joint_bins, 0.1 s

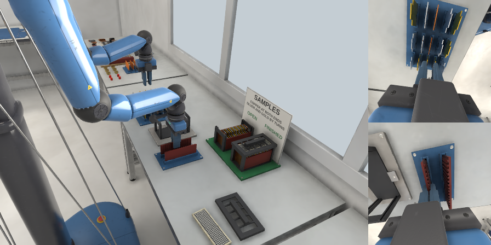R joints -21 5 78 0 -83 20, 436 -80 852, 0 0 -100, 1 -100 0, 7. L joints 19 6 94 0 -100 -108, 452 344 947, 0 0 -100, -100 -2 0, 16. Torso joints 845. Base. Camera 122 -825 1478, 36 76 -54, 91 -41 2

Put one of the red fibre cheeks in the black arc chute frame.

128 128 128 128 128 128 0 128 128 128 128 128 128 43 128 128 128 128
